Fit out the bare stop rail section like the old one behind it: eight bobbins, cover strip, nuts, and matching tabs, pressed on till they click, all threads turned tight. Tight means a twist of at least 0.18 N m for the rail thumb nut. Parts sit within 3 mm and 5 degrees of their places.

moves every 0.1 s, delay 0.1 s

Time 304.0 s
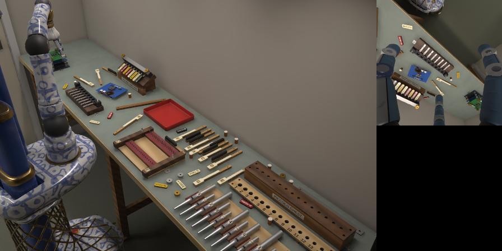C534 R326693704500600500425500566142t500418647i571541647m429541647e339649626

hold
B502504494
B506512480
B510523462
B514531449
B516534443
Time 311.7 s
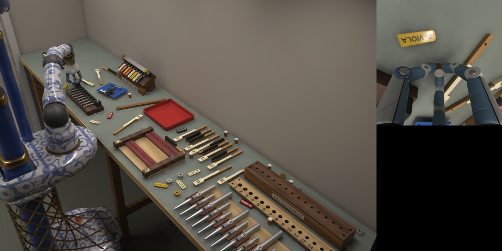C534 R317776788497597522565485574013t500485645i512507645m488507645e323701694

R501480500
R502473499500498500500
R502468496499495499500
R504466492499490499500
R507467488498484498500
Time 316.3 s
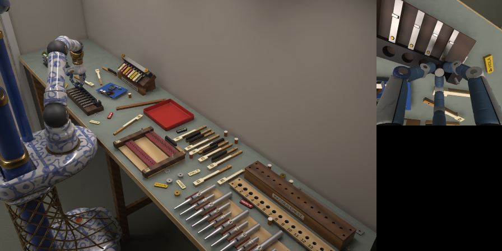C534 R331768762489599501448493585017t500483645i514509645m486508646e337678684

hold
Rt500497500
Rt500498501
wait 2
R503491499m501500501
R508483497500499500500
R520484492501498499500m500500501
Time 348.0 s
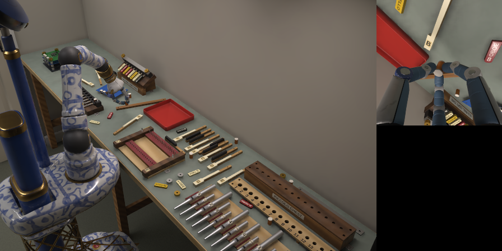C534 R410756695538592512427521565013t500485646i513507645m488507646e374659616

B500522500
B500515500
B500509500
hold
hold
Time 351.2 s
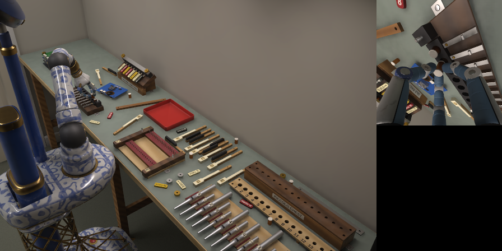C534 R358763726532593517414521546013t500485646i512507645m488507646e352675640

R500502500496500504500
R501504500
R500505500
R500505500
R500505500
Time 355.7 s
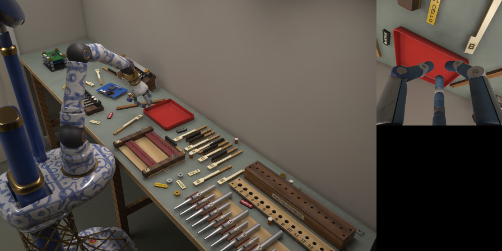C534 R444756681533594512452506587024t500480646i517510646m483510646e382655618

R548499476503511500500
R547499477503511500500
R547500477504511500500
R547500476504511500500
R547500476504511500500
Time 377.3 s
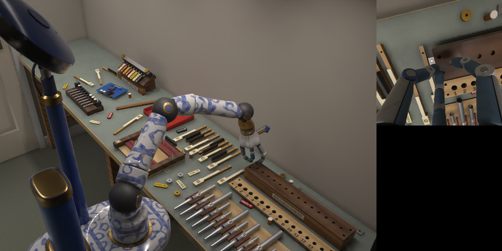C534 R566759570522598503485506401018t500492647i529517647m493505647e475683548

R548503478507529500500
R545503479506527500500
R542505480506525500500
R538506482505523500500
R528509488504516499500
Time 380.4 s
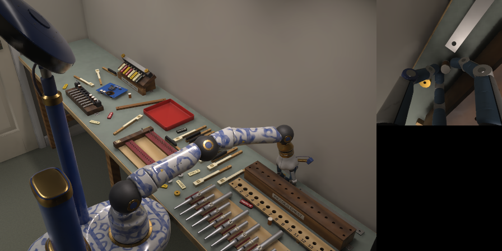C534 R602776556523597503425519437016t500492647i527515648m493505647e509713532

Ri496498501
Ri496498501
Ri495497500
Ri494497499
Ri493496498m501499500
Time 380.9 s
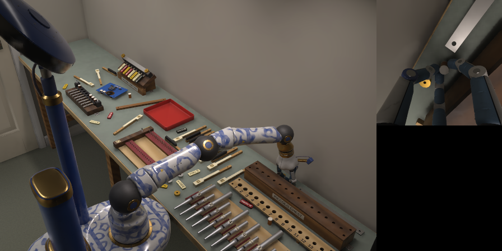C534 R602776556523597503425519437012t500492647i522513649m492505647e509713532

Ri493496498
Rt500501500m502498500
Rt500502500m504498499
R500498499t500503499m505499498
R498488499t500504498m506500497
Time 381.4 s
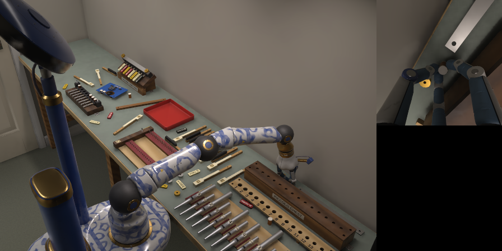C534 R602775556523597503425519437011t500491647i520512649m492503648e509713532

R495477499
R490470502500498501500
R486467505499496501500
R479469510499494501500e480477515
R472473515499492501500e473475519
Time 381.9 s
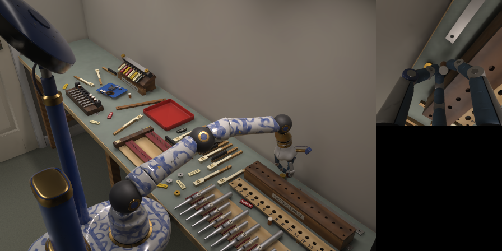C534 R597762557522597503428519434011t500492647i520512649m493504647e506704534

R464480518498490501500
R458486518498489502500
R453491520498488502500
R451495521499487502500
R449498521499486502500
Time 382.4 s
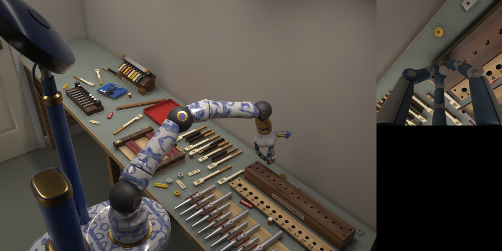C534 R575753568519598506442516420011t500492647i520512649m493504647e486689545

R449500521498486502500
R449500522498487502500e463484508
R450499522499487502500e464485505
R449499522499486502500
R449500522499486502500
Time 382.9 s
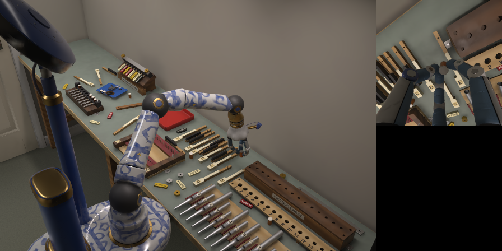C534 R547753580515598508465513407011t500492647i520512649m493504647e464677549

R450500522499487502500
R450500521500487502500
R449499521500487502500
R450499521500487502500
R449500522500486501500
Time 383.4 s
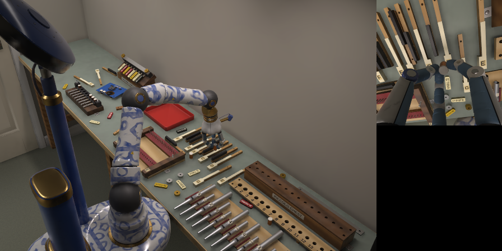C534 R519753593510599511489512401011t500492647i520512649m493504647e447669547

R450500521500486501500e475495495
R450499521500487501500
R450499521500487501500
R450500521501486501500
R450501522501486501500
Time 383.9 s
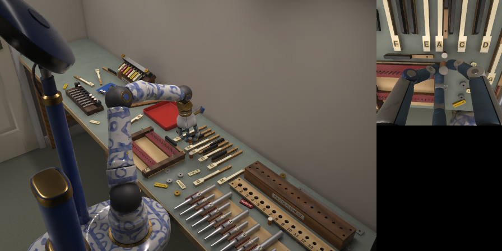C534 R491753605506599514515513402011t500492647i520512649m493504647e433666543

R451502522501487501500
R455503519501488501500
R465505514501491501500
R478505509501494501500
R489503505
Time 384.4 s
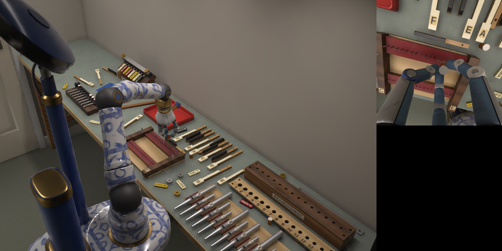C534 R468755615502599516535514407011t500492647i520512649m493504647e425666541

hold
hold
hold
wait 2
B500502500
B500506500
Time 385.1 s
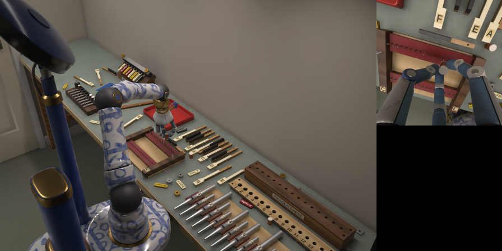C534 R467756616501599516536515408011t500492647i520512649m493504647e424666542

B500510500
B500515500
B500519500
B500522500
B500526500
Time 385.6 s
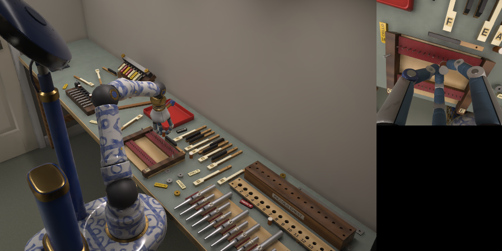C534 R462756622501599517536515408011t500492647i520512649m493504647e420666547

B500530500
B500533500
B500535500
B500539499
B500542499
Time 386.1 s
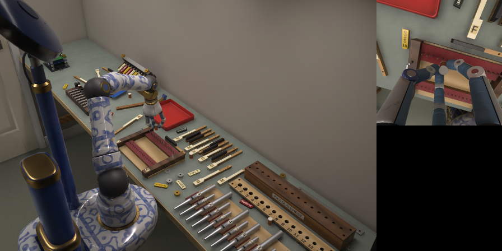C534 R452756636501599517536515408011t500492647i520512649m493504647e410666560

B500543500
B499545500
B499547500
R499500501 B500547500
B500549500
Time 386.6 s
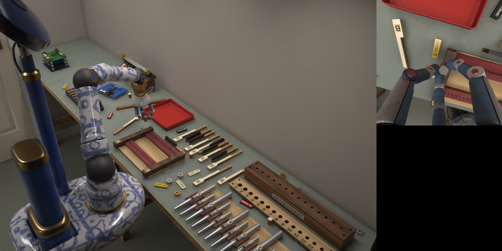C534 R437756656501599516536515408011t500492647i520512649m493504647e396666580

B500549500
B500550500
B500549500
B500548499
B500546500
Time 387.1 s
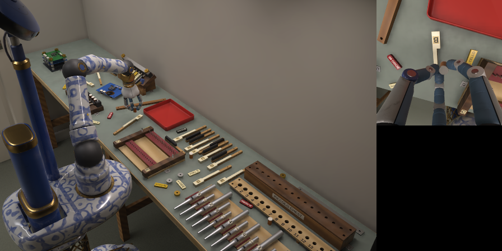C534 R421756679501599516536515408011t500492647i520512649m493504647e380666602

B500545500
B500544500
B500542500
B500540500
B500536499
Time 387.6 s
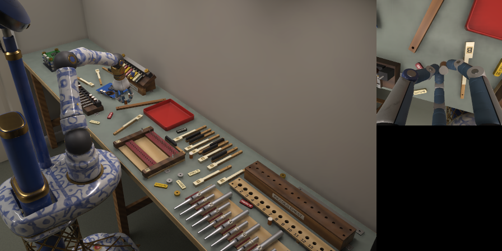C534 R407756698501599516536515408011t500492647i520512649m493504647e365666622

B500533499
B500530500
B500527500
B500522500
B500519500
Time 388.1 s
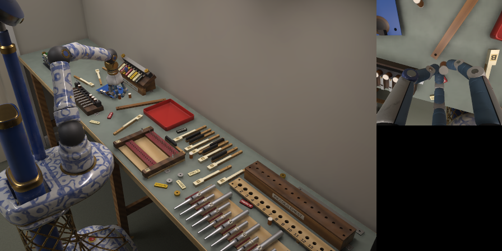C534 R397756712501599516536515408011t500492647i520512649m493504647e355666636

B500515500
B499511500
B499507500
hold
hold
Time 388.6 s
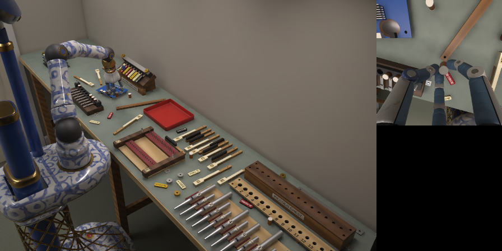C534 R393756717501599516536515408011t500492647i520512649m493504647e350666642

hold
hold
hold
R492500503500498500500
R482500508501495500500
R471501512501492500500
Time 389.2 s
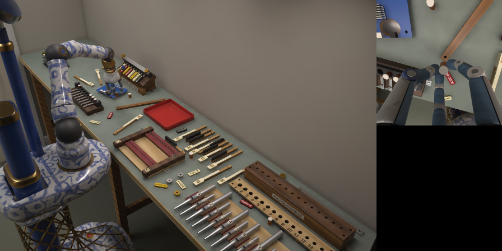C534 R392756717501599516537515408011t500492647i520512649m493504647e350666642

R463501515501490500500
R458501517501489500500
R457501518502489500500
R460502518502490500500
R460502517502490500500
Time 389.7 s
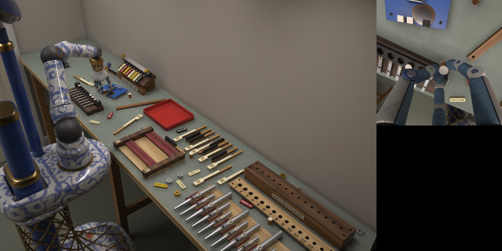C534 R372756726498598519553517417011t500492647i520512649m493504647e344668643

R463503515502490500500
R466503514502490500500
R469504513502492500500
R473506512502493501500
R483510507501495501500
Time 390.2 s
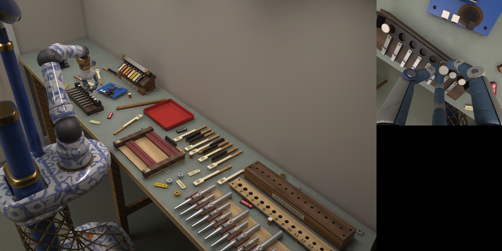C534 R352758735496598521567518428011t500492647i520512649m493504647e338673645

R493512503
R498509500
hold
hold
hold
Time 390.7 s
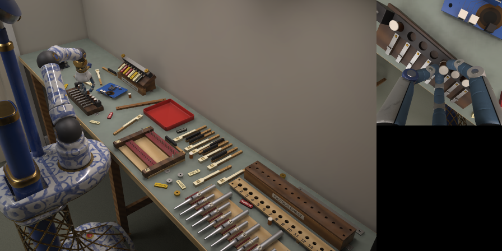C534 R347763737494598521570519432011t500492647i520512649m493504647e337676647

hold
R501501501500500499500
R501502501500500498500
R500503501
R500504500500500499500
R500505499
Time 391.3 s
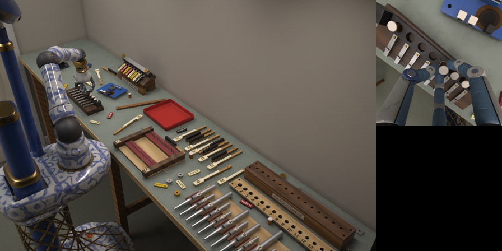C534 R347764737496598521571518432011t500492647i520512649m493504647e337677648

R500505499
R500504500e496504501
R500504500
R500504500
R501504500
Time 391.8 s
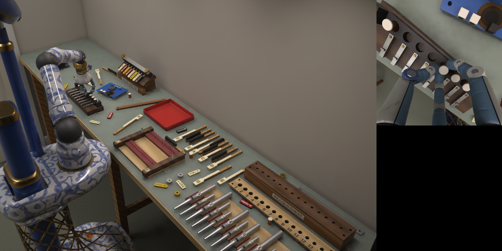C534 R347766737496598521571518432011t500492647i520512649m493504647e335678648

hold
R500500500
Rt500499500m501499500
Rm501499499
Rt500495500i502501500m499501499
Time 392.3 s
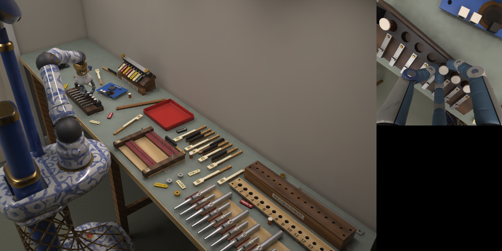C534 R347767737496598521571518432011t500492647i520512649m492504647e335679648

Rt500496499i504502500m497503500
Rt500496499i505503501m498504500
Rt500499500i506504501
Rt500501500i504503501m500501500
Ri499500500m501499501
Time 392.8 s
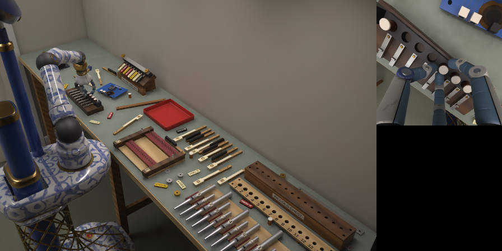C534 R347767737496598521571518432020t500486646i524514649m490507647e335679648

Ri497498499m503497500
Ri496498499m503496500
hold
hold
Ri499499500m500501499
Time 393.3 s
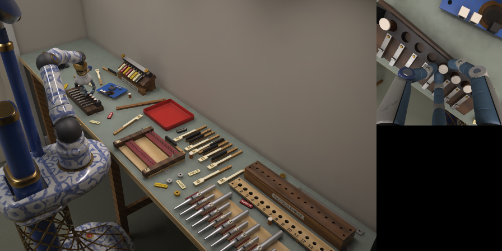C534 R347767737496598521571518432015t500488646i523513649m492503647e335679648

Rm499503499
Rm498505500
Rm498504500
Rm499501501
R500493500m500499500
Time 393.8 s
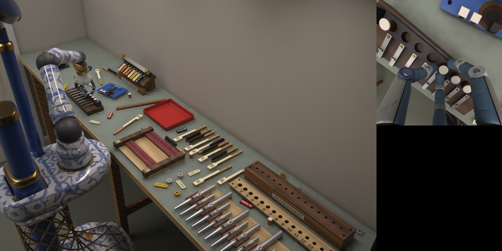C534 R347767737496598521571518432017t500488646i522513649m491507647e335679648

R500485500m501498500
R500478499i501500500m500498500
R500474500i501501499m500499500
R500476500i503502499
R500483500
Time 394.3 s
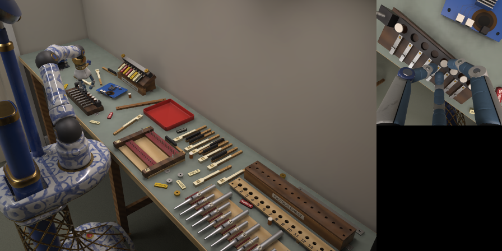C534 R347757737496598522571518432017t500488646i523513648m491505647e336676646

R500491500i502501499
Rm499500500
Ri500500499
hold
Rt500504501i504503500m503499500
Ri505503500
hold
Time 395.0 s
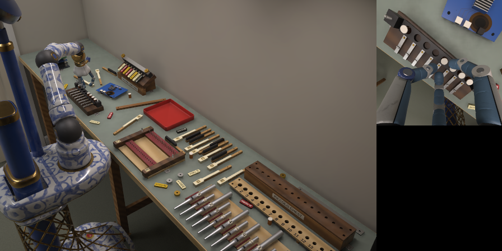C534 R347754737496598521571518432018t500489646i525515647m490505647e337674645

hold
hold
hold
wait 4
R500495500
R500491500
